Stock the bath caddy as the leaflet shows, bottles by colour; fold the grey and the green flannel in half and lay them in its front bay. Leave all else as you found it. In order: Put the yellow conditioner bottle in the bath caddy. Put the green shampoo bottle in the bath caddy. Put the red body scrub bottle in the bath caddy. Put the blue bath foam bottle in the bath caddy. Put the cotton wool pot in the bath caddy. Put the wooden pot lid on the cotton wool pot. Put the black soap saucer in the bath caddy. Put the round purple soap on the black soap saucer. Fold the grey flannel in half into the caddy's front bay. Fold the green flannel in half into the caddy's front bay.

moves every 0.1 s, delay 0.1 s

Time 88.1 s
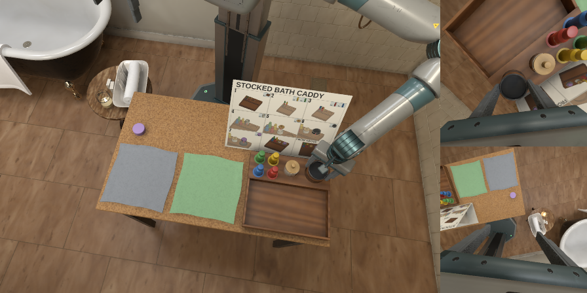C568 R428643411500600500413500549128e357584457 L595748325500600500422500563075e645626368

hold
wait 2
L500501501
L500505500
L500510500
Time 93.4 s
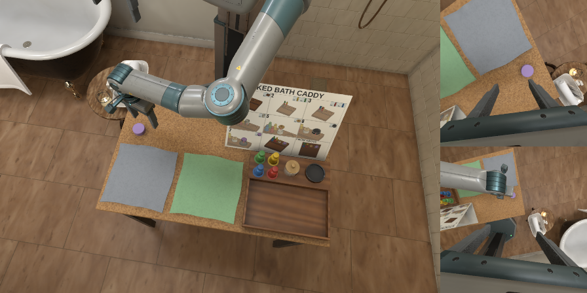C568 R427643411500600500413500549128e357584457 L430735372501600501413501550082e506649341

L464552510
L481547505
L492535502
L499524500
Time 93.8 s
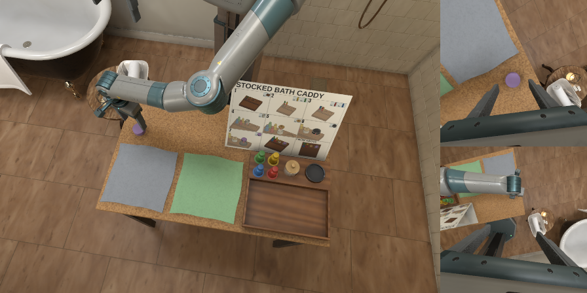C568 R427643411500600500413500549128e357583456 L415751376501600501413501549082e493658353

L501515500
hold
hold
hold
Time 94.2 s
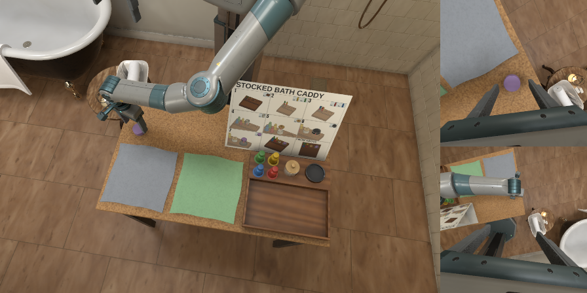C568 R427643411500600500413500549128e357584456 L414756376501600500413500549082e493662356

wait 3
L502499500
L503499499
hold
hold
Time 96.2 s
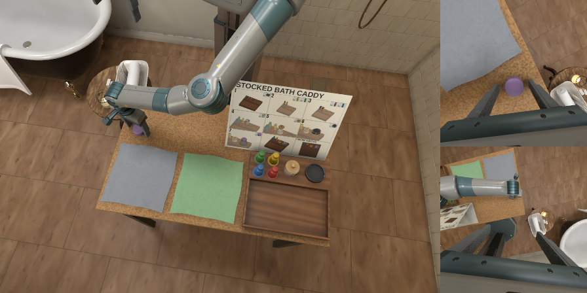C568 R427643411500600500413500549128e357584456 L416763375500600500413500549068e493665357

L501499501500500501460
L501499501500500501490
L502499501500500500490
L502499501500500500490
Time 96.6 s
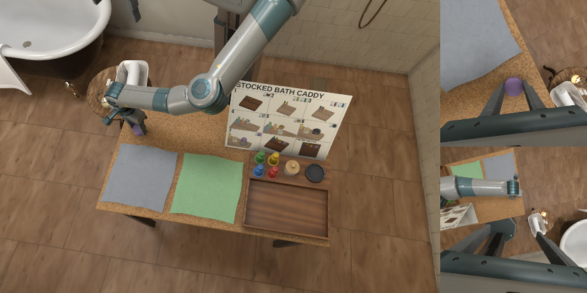C568 R427643411500600500413500549128e357584456 L416763376500600500413500549049e494665357

hold
L501499500
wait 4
L502491500
L504481500
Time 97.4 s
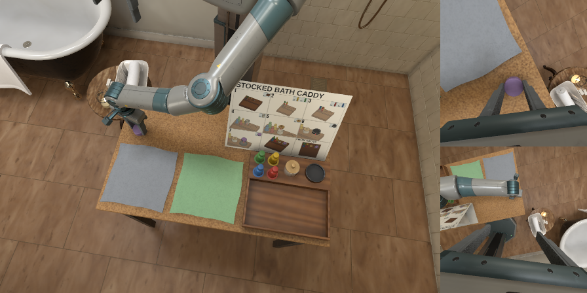C568 R427643411500600500413500549128e357584456 L416763376500600500413500549049e494665357

L514466498
L527455494
L541446491e534468460
L553442488e543464456
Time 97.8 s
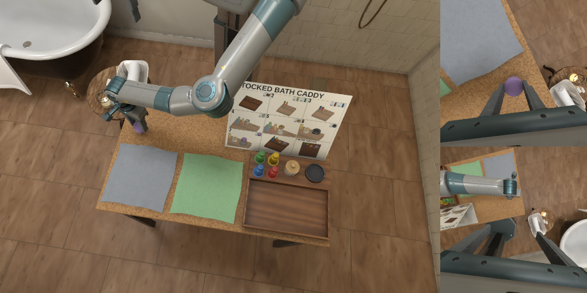C568 R427643411500600500413500549128e357584456 L420753375500600500413500549049e497661352

L560440487
L565442486
L571449485
L576458484e566472466
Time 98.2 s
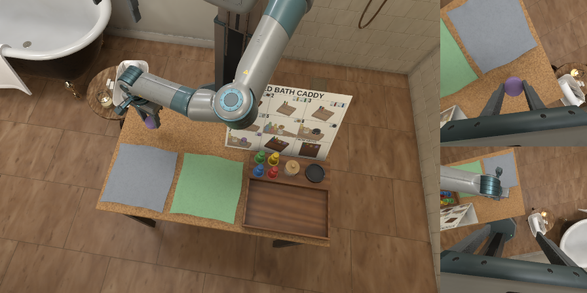C568 R427643411500600500413500549128e357584456 L438735370499600500413499549049e512650338

L581471483e572478471
L585481481e578483476
L587490481e582489482
L588495480e586490487
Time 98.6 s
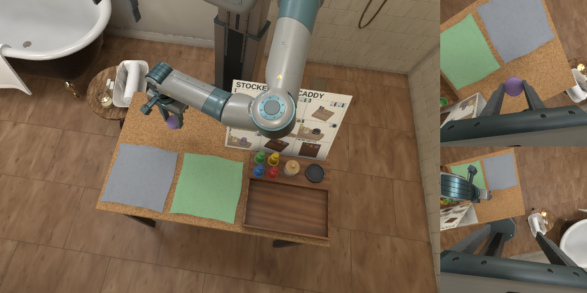C568 R427643411500600500413500549128e357584457 L462726365499600500413499549049e534642328

L588498480e588490493
L588499480e591489499
L587500479e593488505
L587500479e593487512
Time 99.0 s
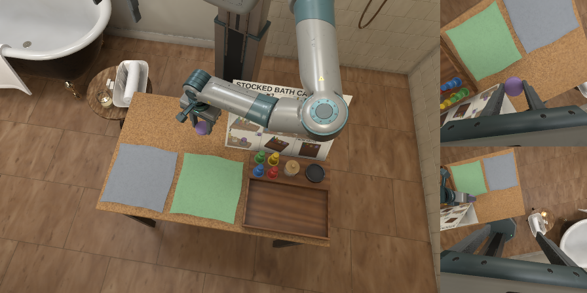C568 R427643411500600500413500549128e357584457 L489725358499600500413499549049e562639325

L586500478e593485518
L585499477
L585499476
L584498475
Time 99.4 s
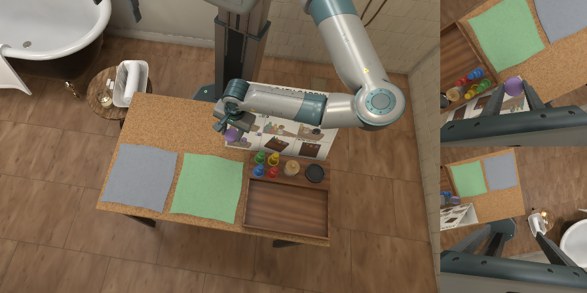C568 R428643411500600500413500549128e357584457 L515726350499600501413499549049e591635330

L584499474
L584499474
L584499474
L584499474
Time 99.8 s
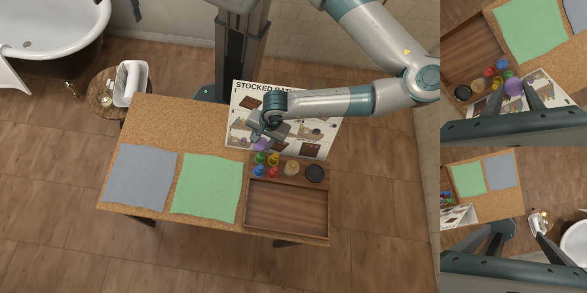C568 R428643411500600500413500549128e357584457 L542726342499600501413499549049e619630343

L584499474
L584501474
L582509475
L579519476
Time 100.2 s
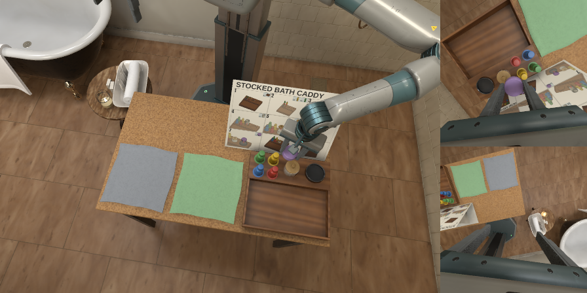C568 R428643411500600500413500549128e357584457 L568726333499600501413499549049e639626360

L571532478
L562540481
L547538486
L533530491
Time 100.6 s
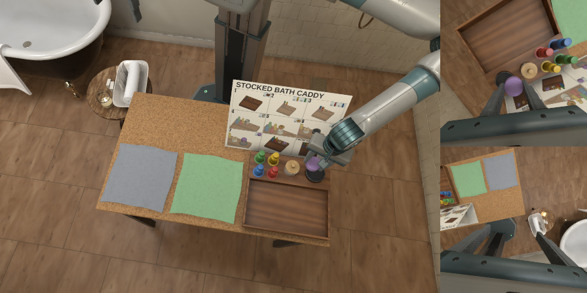C568 R428643411500600500413500549128e357584457 L589736326499600501413499549049e646624370

L518521496
L508514498
L502509500
L501505501
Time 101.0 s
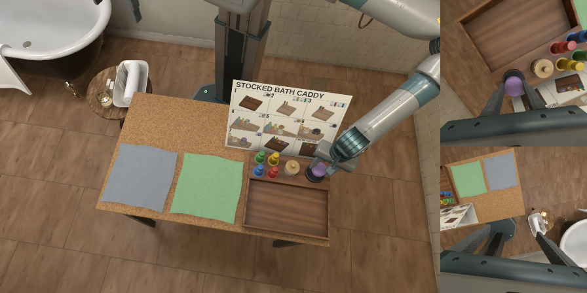C568 R428643411500600500413500549128e357584457 L596743324500600501413500549049e646625370

L500502501
hold
hold
hold
hold
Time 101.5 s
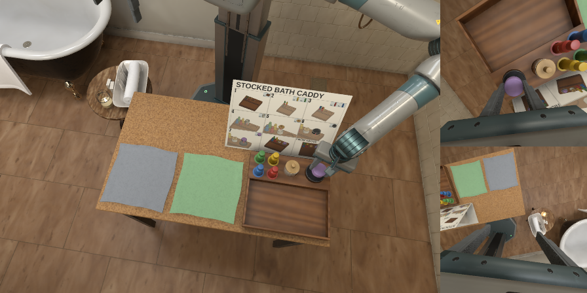C568 R428643411500600500413500549128e357584457 L596745324500600500413500549049e646625370

hold
L498499502
L497499502
hold
L498498502
hold
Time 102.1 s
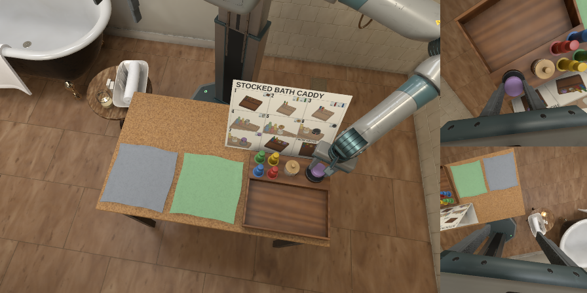C568 R428643411500600500413500549128e357584457 L595745324500600500413500549049e646625369

hold
hold
L500502501
L501505500
L501511500
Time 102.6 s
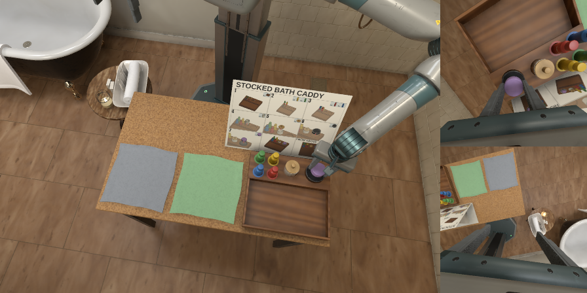C568 R428643411500600500413500549128e357584457 L595745325500600500413500549049e646625369

L501514501
L501514501
L500512501e494503491
L499509501e494501492
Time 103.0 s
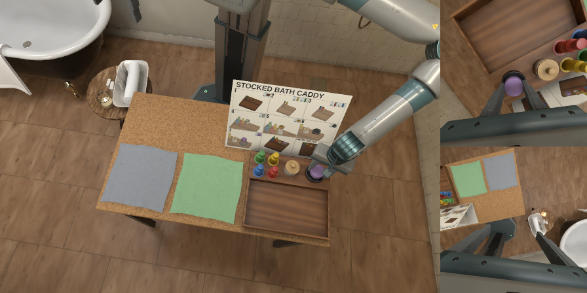C568 R428643411500600500413500549128e357584457 L596749324500600501413500549049e644627368

L499506501
hold
hold
hold
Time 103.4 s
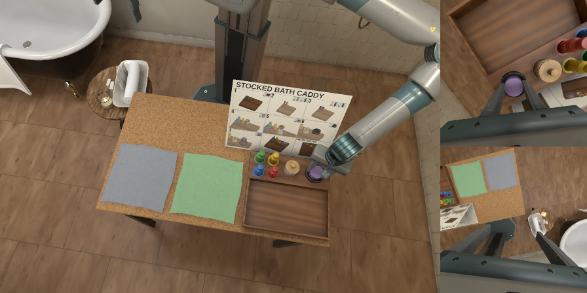C568 R428643411500600500413500549128e357584457 L595752324500600501413500549049e643627366

hold
R498506497500502500500 L500499501500500500514
R495515491500505500491 L500498501
R491531480500510500500 L499492501
R487546469500515500491 L497481501
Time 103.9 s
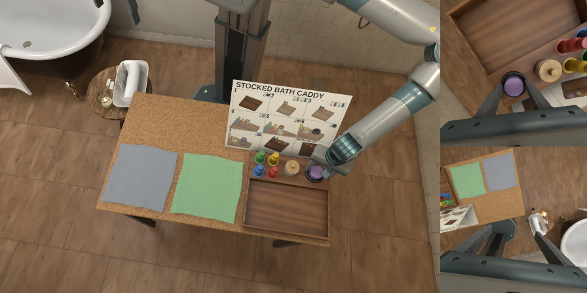C568 R427645409500600500414500552119e357585456 L596752324500600501413500549063e643627366

R484558460500518500500e498534479 L491464501500502500500
R482565455499521500492e499537478 L483449501500504500500
R481569453499522500500e501538477 L466445501500508500500
R480570452499523500493 L450450501500512500497
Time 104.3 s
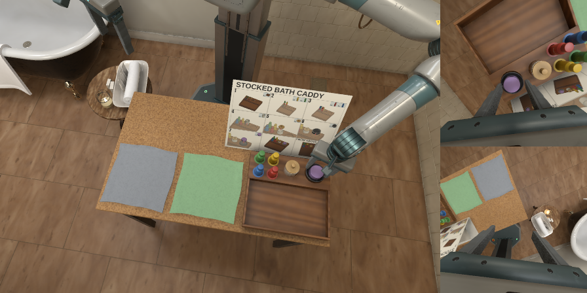C568 R423663397500600501426499567103e356594450 L592741324500600500414500551063e645625369

R480571451499522500500 L434464500500517500500
R479572450499522501492 L423478499500519500500
R479572450499523501500 L417490499500521500500e453509447
R480572450498523501492 L414495499500521500500e444508443
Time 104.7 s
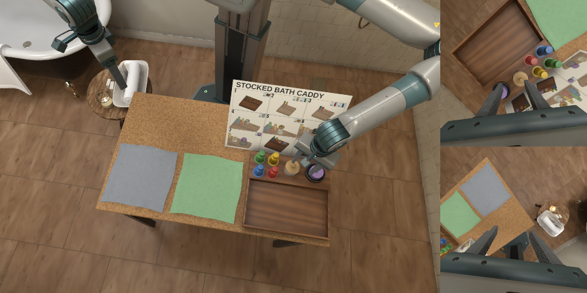C568 R417682383501600502442499581088e357607442 L576731324500600500422500563060e641625363

R480571451498523501500 L414497500500521500500
R480571452498523501493 L414498501500521500497
R480571451498523501500 L414498501500521500500
R480571451498523500492e523542470 L414499501500522500500
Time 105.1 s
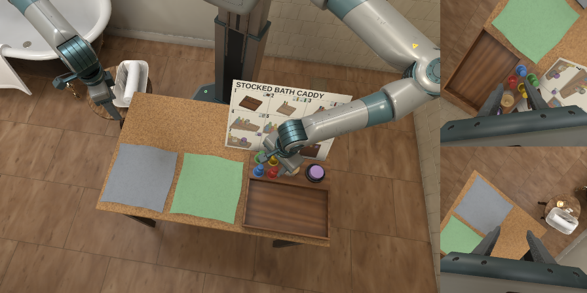C568 R410707366500600502466499594073e361621434 L546730323500600500440500580057e624628346

R480571451499522500500 L413499500500522500500
R480571450498522501493 L413499500500522500497e420507463
R480571450498523501500 L413498500500521501500e417505468
R481570451498523501493 L414498500500521501500
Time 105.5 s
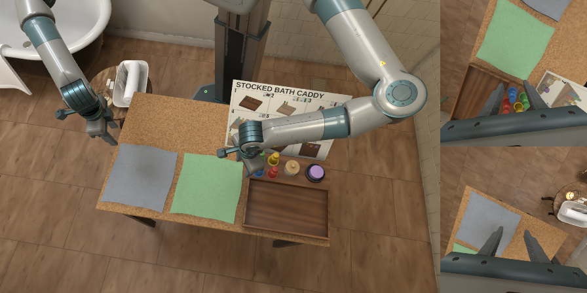C568 R404730350501600502490498599058e369634424 L519730322501600501461500592054e601631333

R481567453498522501500 L415498500499521501500
R483562456498520501500 L416498500499521501500
R487552467498515501500 L416498500499521501500
R492539478498510501500 L416500500500521500497e417507495
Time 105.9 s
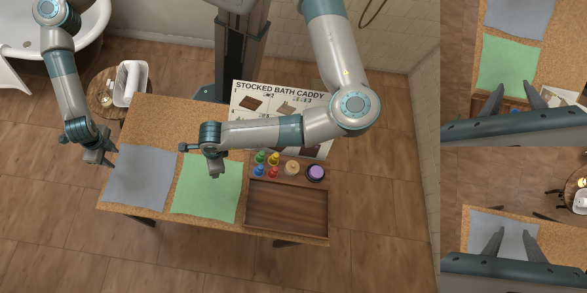C568 R399748337501600502510498599051e382648413 L496730322501600501480500598054e576632325

R495524489498506501500 L416506501500520500500e413508500
L417514501499520501497
L424529501499518501500
L434544501499516501500
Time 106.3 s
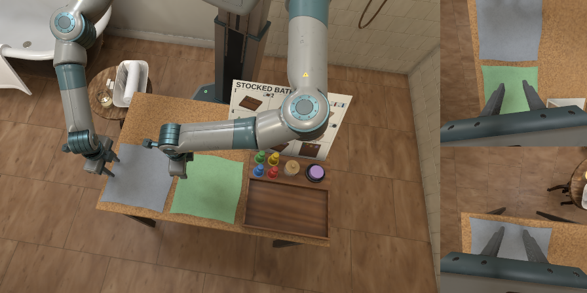C568 R397759331500600500520499598051e392656409 L467733321501600501505499600050e549635324

L451558501499512501500
L466564500499509501500
L482558500e468537520
L492545500e479529516
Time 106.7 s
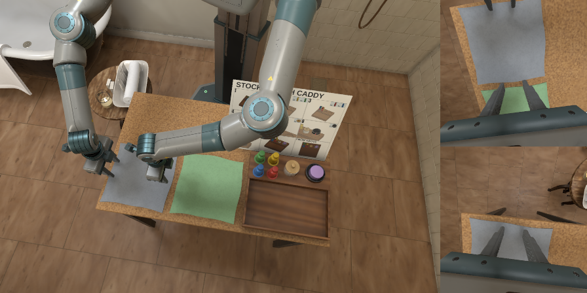C568 R397759331500600500520500598051e391656409 L451750321501600501518499598050e530646330

R501501501 L498530500
R501505501 L501520500
L501511501
R501503501
